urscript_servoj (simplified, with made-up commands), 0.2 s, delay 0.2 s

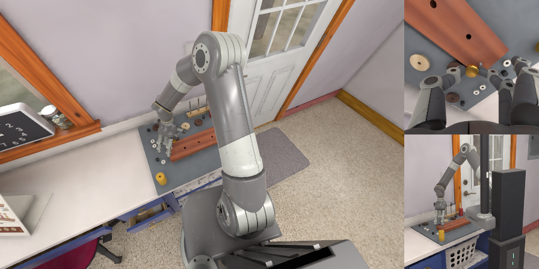R joints 1 41 26 111 -41 40 -104, 536 176 876, 0 0 -100, -75 66 0, 25, tips 0 -25 176, 30 94 177, 0 24 178, -30 95 176. Torso joints 804. Base. Head -15 56. Camera 9 139 1661, 55 -14 -82, -25 -97 0
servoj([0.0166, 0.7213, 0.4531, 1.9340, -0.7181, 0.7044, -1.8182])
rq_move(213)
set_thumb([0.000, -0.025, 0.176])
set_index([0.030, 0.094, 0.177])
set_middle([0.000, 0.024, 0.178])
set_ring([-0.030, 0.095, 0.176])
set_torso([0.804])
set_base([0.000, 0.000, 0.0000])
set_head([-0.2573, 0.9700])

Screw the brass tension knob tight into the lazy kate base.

servoj([-0.0068, 0.7197, 0.4856, 1.9467, -0.7372, 0.7062, -1.8642])
rq_move(237)
set_thumb([0.000, -0.014, 0.172])
set_middle([0.000, 0.007, 0.172])
set_base([0.000, 0.000, -0.0001])
set_head([-0.2554, 0.9696])
